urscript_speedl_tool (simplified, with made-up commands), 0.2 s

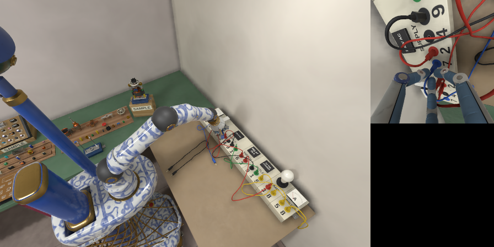R 133 944 728, 31 90 30, -93 21 31, 10, tips 0 -14 147, 10 6 146, -12 5 146. Base. Camera 1052, -8 76 64, 99 10 0

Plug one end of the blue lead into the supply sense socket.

speedl(in_tool([-0.004, 0.001, -0.015, 0.00, 0.00, 0.00]), a=5)
rq_move(215)
set_thumb([0.000, 0.000, 0.000])
set_index([0.000, 0.000, 0.000])
set_middle([-0.005, 0.008, 0.000])
set_base([0.000, 0.000, 0.00])
